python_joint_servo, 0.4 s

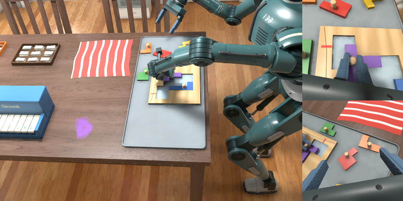R joints 24 32 1 108 -124 89 -21, 528 -271 147, 54 43 -72, 62 -79 -1, 110. L joints 100 3 -148 67 -163 -43 69, 510 -42 44, -14 -68 -72, -98 22 -2, 14. Torso joints 327. Base. Camera 393 1077 1073, 12 -67 -74, -99 -9 -8
right.servo_j([0.418, 0.552, 0.023, 1.880, -2.159, 1.559, -0.362])
right.gripper.move(0.110)
left.servo_j([1.748, 0.055, -2.577, 1.166, -2.846, -0.743, 1.199])
left.gripper.move(0.014)
torso.move(0.327)
base.move(0.000, 0.000, 0.000)

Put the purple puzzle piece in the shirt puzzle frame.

left.servo_j([1.742, 0.046, -2.580, 1.160, -2.850, -0.737, 1.205])
left.gripper.move(0.000)
